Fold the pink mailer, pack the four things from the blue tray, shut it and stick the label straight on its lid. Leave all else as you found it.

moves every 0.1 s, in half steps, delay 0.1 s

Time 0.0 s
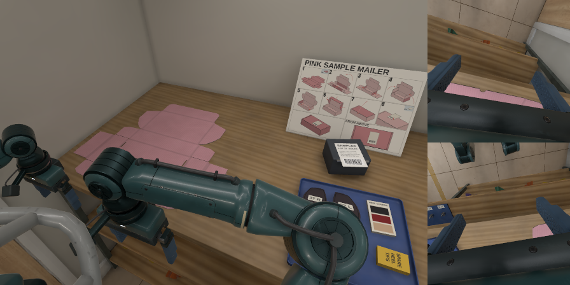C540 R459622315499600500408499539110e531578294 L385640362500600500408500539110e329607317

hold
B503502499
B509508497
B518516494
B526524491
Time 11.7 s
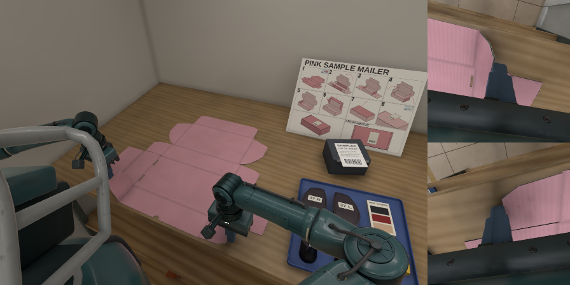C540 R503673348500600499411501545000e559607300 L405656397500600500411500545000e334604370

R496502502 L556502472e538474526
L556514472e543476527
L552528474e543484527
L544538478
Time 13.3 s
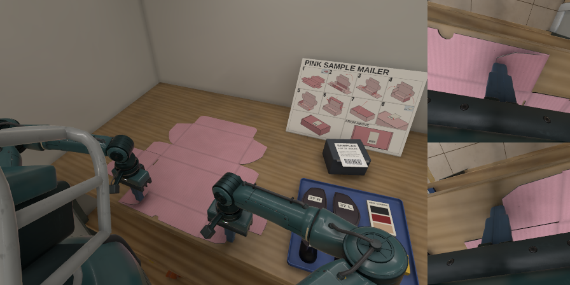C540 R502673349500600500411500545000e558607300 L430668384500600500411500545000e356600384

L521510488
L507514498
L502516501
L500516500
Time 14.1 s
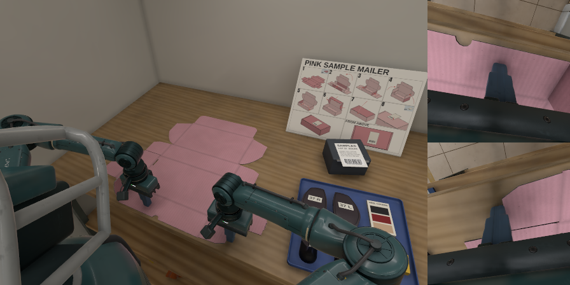C540 R502673349500600500411500545000e558607300 L435672382500600500411500545000e362599387

R487474508
R484468508
R480464510 L500514500
R476460512
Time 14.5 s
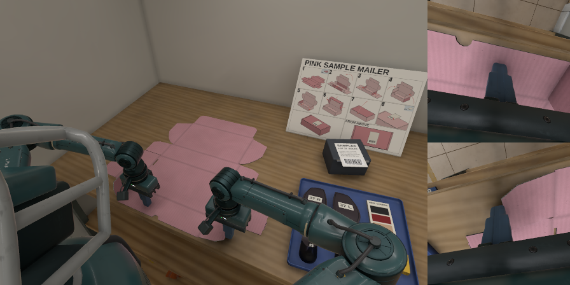C540 R501668349501600499411501545000e558605301 L435672382500600501411500545000e362599387

R470460517
R462462521
R454468525e475478531
R449478529e467478538
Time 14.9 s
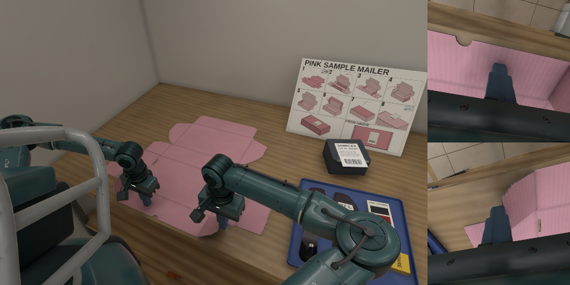C540 R496659351501600499411501545000e554600305 L435672382500600501411500545000e362599387

R446486529
R445492531
R443502530
R445514531
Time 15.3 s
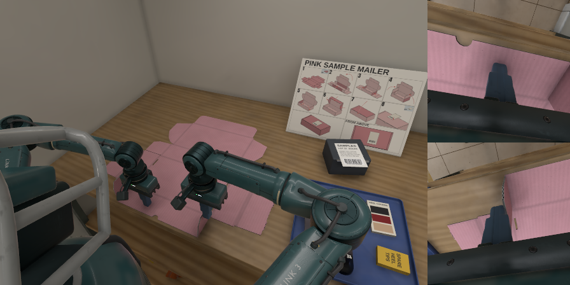C540 R485655357500600499411500545000e546597314 L435672382500600500411500545000e362599387

R449528529
R458540523
R469546515
R482548511
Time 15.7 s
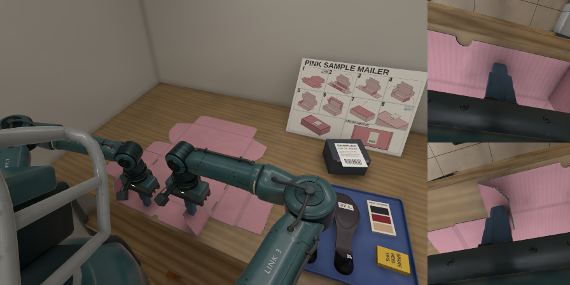C540 R474660363500600499411500545000e538599323 L435672382500600500411500545000e362599387

R494542505e494514508
R503536500
R507526498
R510518497
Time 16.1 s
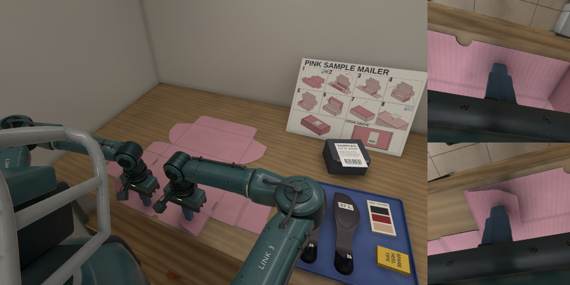C540 R472669364500600500411500545000e536603325 L435672382500600500411500545000e362599387

R507510498
hold
hold
R507492498 L500498500
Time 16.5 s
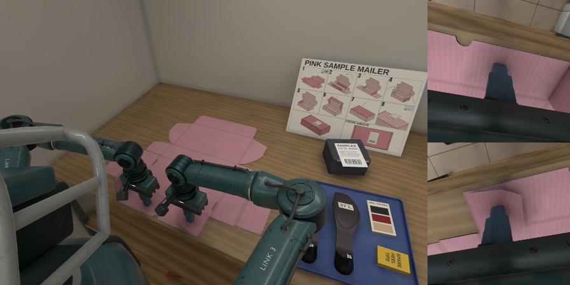C540 R472671364499600501411498545000e537604325 L435672382500600500411500545000e362599387

R507472498 L500478500
R503440500 L500442500
R500418503 L498416503e486464485
R507416508501500498500 L492414517501500498500e483464482
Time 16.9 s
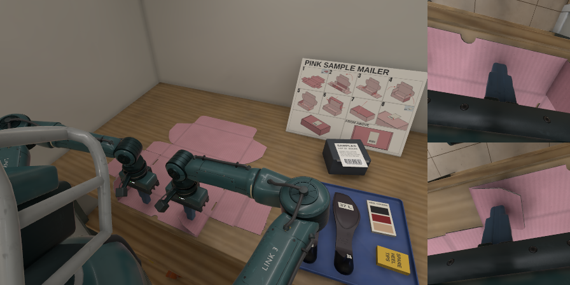C540 R473667363499600500411499545000e537601324 L435669382500600500411500545000e361598386

R517428518 L488426533
R529452531504500498500 L477448558504500498500
R542474541505500496500 L469468579507500498500
R551488548508500496500 L464482593508500496500
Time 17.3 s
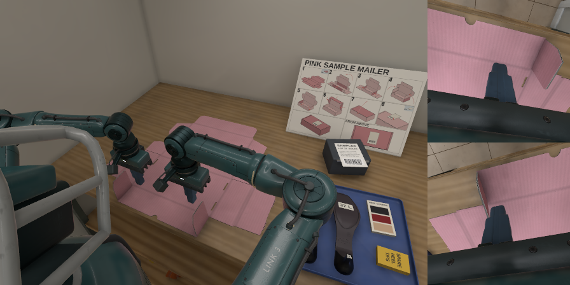C540 R477649367500600501411499545000e537594322 L432650389502600501411501545000e356593382

R559496549508500496500 L463490600508500496500
R571506548509500494500e518504486 L468500603510500497500
R583510549509500494500e520506483 L474508603511500496500
R590514550511500496500e524512481 L478514603511500496500e502508504
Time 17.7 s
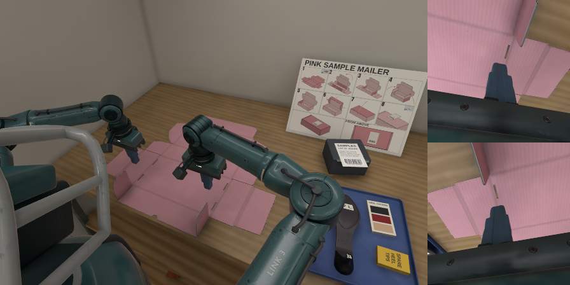C540 R490648377503600507411500545000e540595319 L424648410505600507411501545000e351596381

R594518548511500496500e524516481 L480516607514500495500e508508509
R595518546512500494500 L483518607514500495500e516510512
R594518548512500494500 L483518607512500494500e520510513
R591516545509500494500 L484516602511500496500
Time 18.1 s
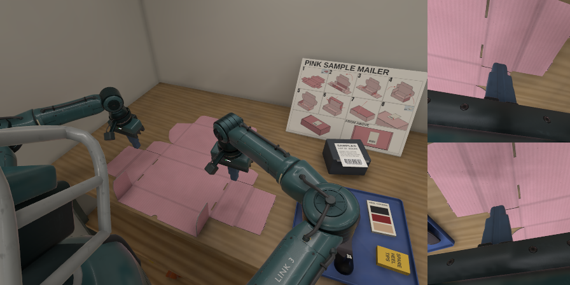C540 R510651388507599515411499545000e545598315 L420650432508599515411501545000e353598382

R586514542509500494500 L484516595511500496500
R565510533508500496500 L489512572510500497500
R542506521505500496500 L493508547507500498500
R518502509504500498500 L498504523
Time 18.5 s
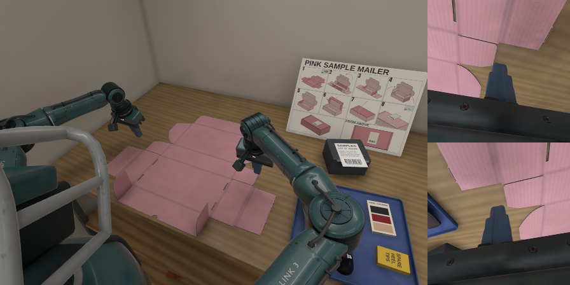C540 R526654396510597521411500545000e548602314 L416653450511597520411501545000e358601385

R505502504 L501502508503500500500
hold
L501500498
R500502500 L500502500
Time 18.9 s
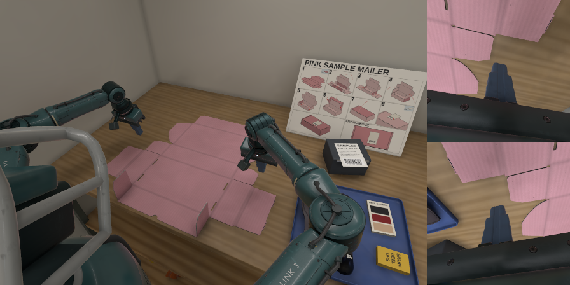C540 R530654398511597523411500545000e548602314 L416654455512597523411500545000e360602386

R499514502 L502514501
R499532504 L502532504
R498552506e498516506 L502552507
R498566509 L501566508
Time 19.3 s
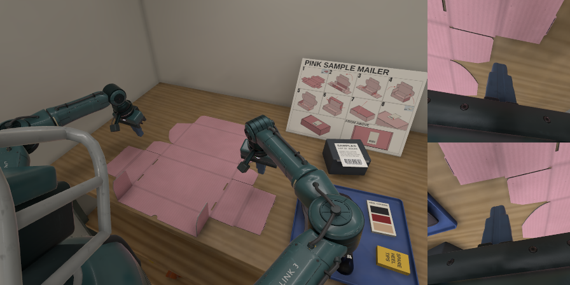C540 R530658398511597523411500545000e548604314 L416657455512597523411500545000e360603386

R497562508 L502562507
R498548506 L502548504
R499530502 L502530501e503508502
R499518502 L500518500e502502501
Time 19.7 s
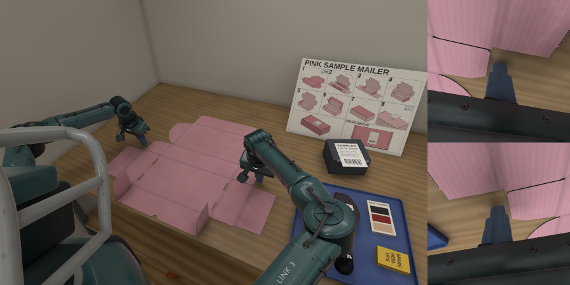C540 R530670400511597523411500545000e547609316 L416670457512597523411500545000e361608388

R500510500 L500510500
R500508500 L500508500
L500508500
hold
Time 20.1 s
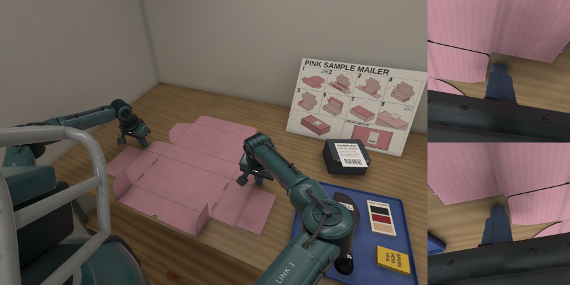C540 R530672400511597523411500545000e547610317 L417672457512597523411500545000e361608388

hold
R493504502 L505504496
R488502506 L512502494
R484500508 L516500492
R484500508 L515500494
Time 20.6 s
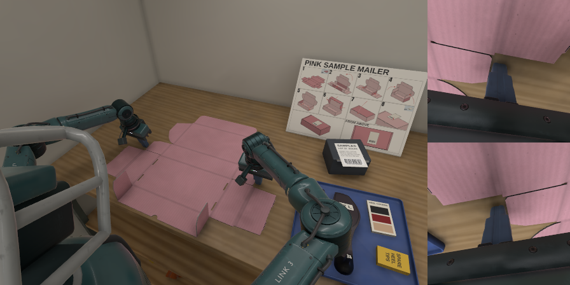C540 R528672401512597523411500545000e546610317 L418672456512597523411500545000e362608388

L508500496
hold
hold
L508492496
L509484494
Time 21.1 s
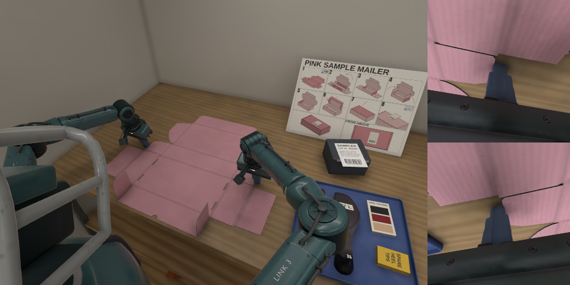C540 R528672401512597522411501545000e546610318 L418672456511597523411499545000e362608388

L514474495
L516468495
L520462493
L526460489e507478498
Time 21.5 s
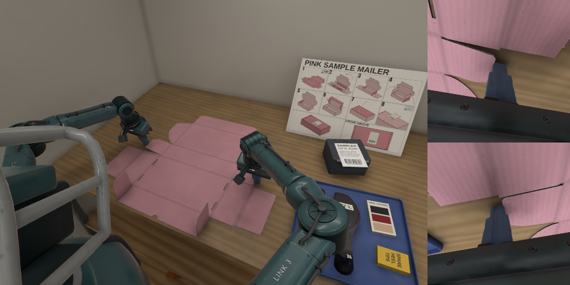C540 R528672401512597522411501545000e545610318 L419668455511597523411499545000e362606388

L534458485
L539460481
L547468477
L552476474
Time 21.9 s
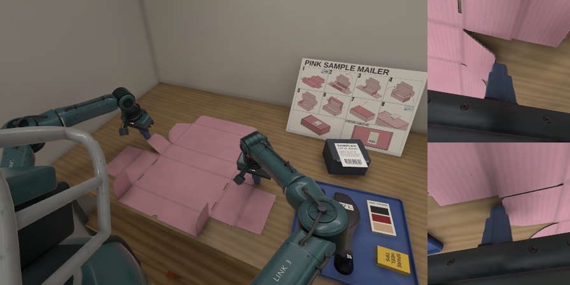C540 R528672401512597522411501545000e545610318 L424658453511597523411499545000e364602388

L556488472
L555492473
L556502472e531490505
L557514470e532494507
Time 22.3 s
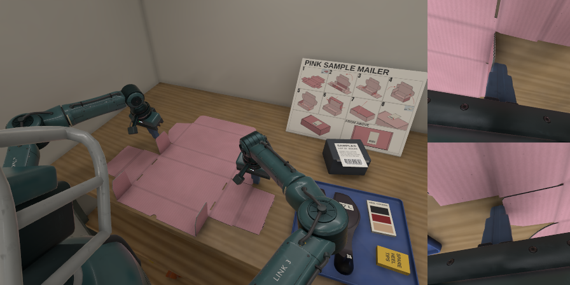C540 R527672401512597523411500545000e545610318 L435654447512597523411500545000e369600389

L552528474e530502507
L544538478e527510507
L532546484e521512506
L518548489
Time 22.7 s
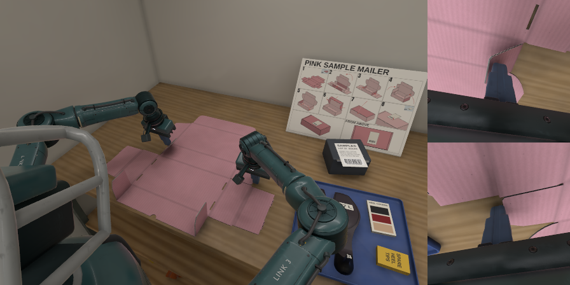C540 R527672402511597523411500545000e545610318 L446659441512597523411500545000e376600390

L505542496
L497534500
L499522502
L500514500
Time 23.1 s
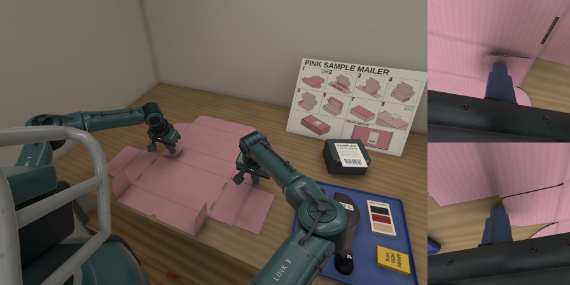C540 R527672402511597523411500545000e545610318 L449668440512597523411500545000e378603391

L507500498
L516494492
L535490483
L546490479
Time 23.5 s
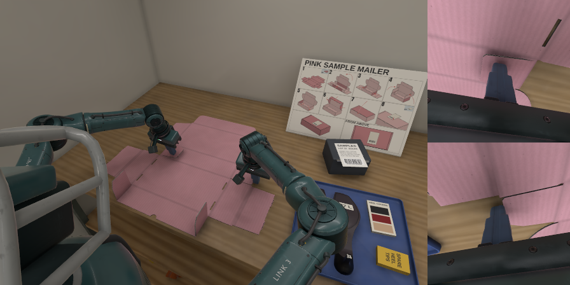C540 R527672402511597523411500545000e545610318 L450669440512597523411500545000e379603391

L544496478
L537502480
L521510488
L507516498
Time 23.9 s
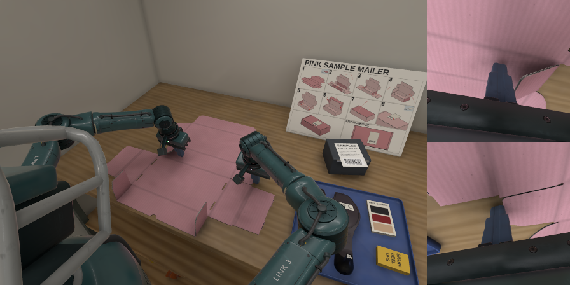C540 R527672402511597523411500545000e545610318 L459668435512597523411500545000e385603392

L500518500498500499500
L500514500
L500512500e503498500
L500512500
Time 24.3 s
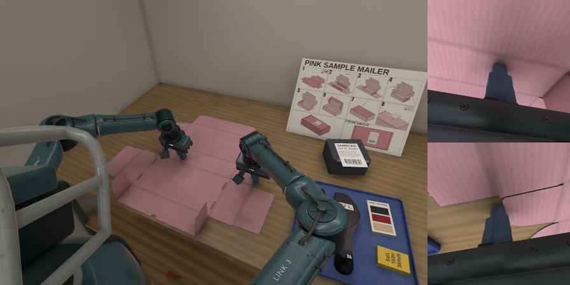C540 R527672402511597523411500545000e545610318 L460671435512597523411501545000e386605392

R496494502 L500514500
R494484505
R490476507
R487470508
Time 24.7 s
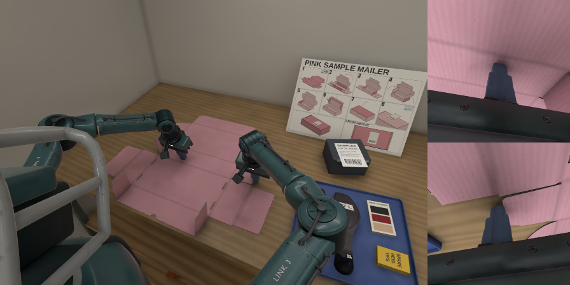C540 R527670401512597523411500545000e545610319 L460671435512597523411501545000e386604392

R483464510
R478462513
R471460516
R463462520
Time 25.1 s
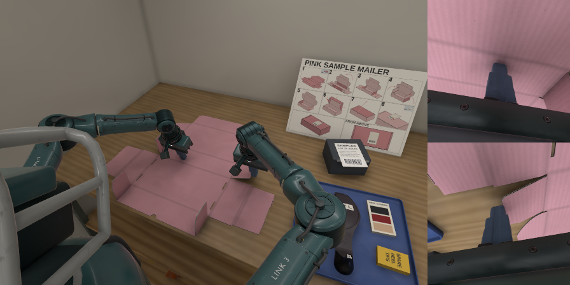C540 R524663403512597522411501545000e543607320 L460671435512597523411500545000e386604392

R457468525e468478523
R450476527
R445488531
R442500531
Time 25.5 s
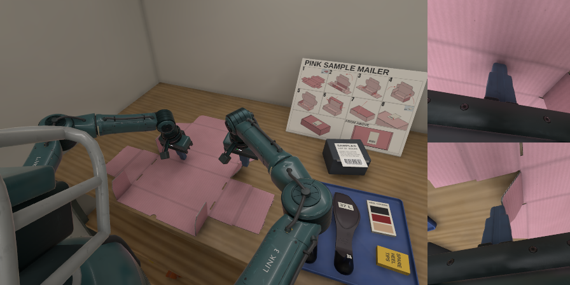C540 R516654407512597523411500545000e537602324 L460671435512596523411501545000e386604392

R441514533
R443528533
R449546529
R459556525
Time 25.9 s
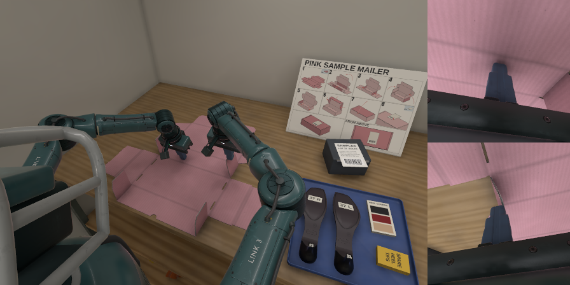C540 R503653413511597523411499545000e527603331 L460671435513596523411501545000e386604392

R474560518
R482550511e482520511
R494544505e494516505
R502536501e502516501
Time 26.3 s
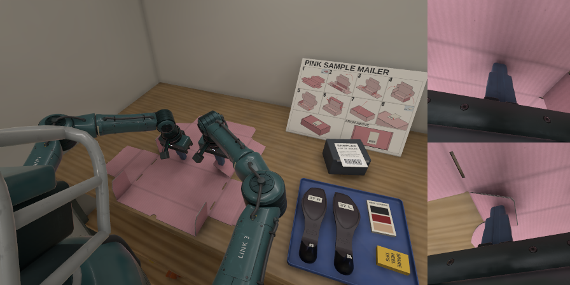C540 R497663416511597523411500545000e520609335 L460671435512597523411501545000e386604392

R507526498e507508498
R508520496e510508497
R507510498e507502498
Re503502500
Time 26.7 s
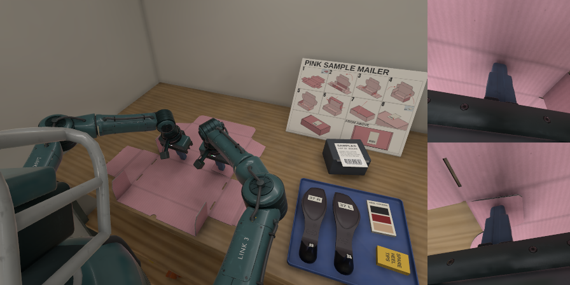C540 R497670416511597523411499545000e521611335 L460671435512597523411501545000e386604392

hold
hold
R506492499 L500498500
R506470499 L500478500
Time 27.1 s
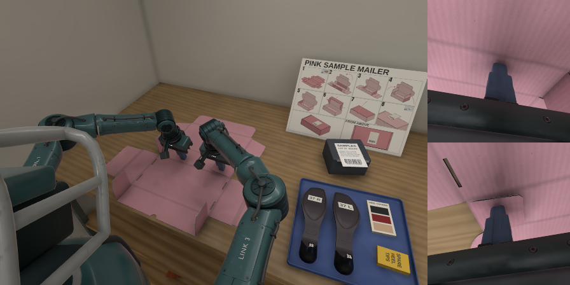C540 R497670416511597524411499545000e522611335 L460671435512596523411501545000e386604392

R503436500 L502440501
R501412496 L498414499500502500510
R504412481497500500500 L498414493500510500508
R510428460496500502500e527454477 L495430486499522502515e486468492
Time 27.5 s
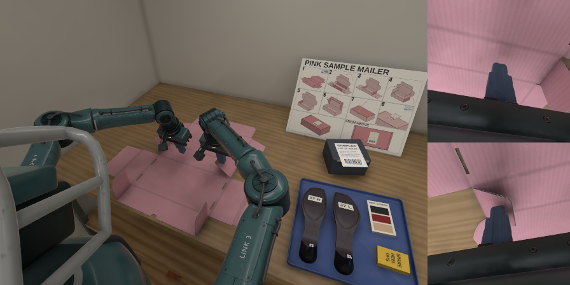C540 R498658416511597523411500545000e522605334 L460660434512597522411501546002e385600391

R517450433493500502500 L492450474496536502500e480478493
R521468411489502504500 L487472463495548504524e474492495
R512484400488502506500 L485486456494556505500e472500497
R498490392487500508500 L485490456495560504538e474502498
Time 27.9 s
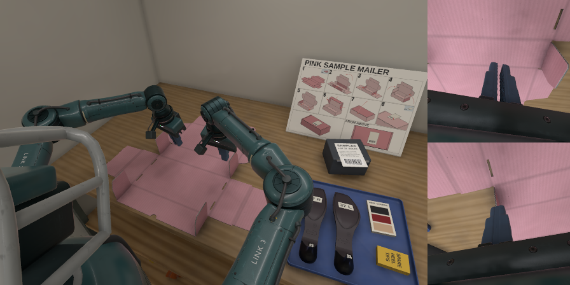C540 R501646402509598518411500545000e532597326 L458649429516597517425501567006e381595389

R480494390485500506500 L488492456495560504500
R466496392484500508500 L491496456495560504534
R457500393484500508500 L499504457497556500500
R453502395485500506500e521494476 L509510457498554496530
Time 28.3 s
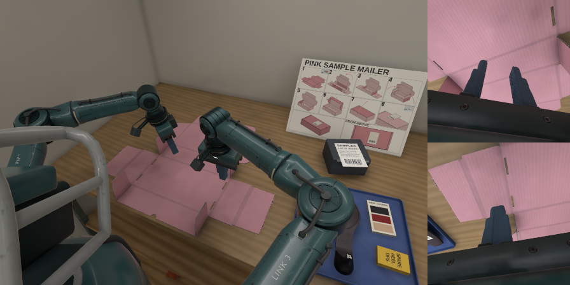C540 R498644379504599509411499545000e543595316 L455647419518598505462502593041e376596389

R446504402488500506500e510488483 L515514459498552496500
R437508411491500506500 L521518461501550496525
R430514420493500502500 L524520461502550494500
R430516430 L524520461500550493519e509512504
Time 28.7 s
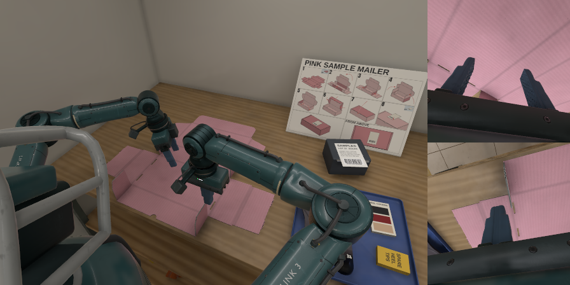C540 R486645358500600501411499545000e546593312 L458650411521598497501503600077e375599390

R443512450 L521520461500548493500
R464508468 L519516464502544494508
R482506484 L515512474501532496500
L510508483500522497500
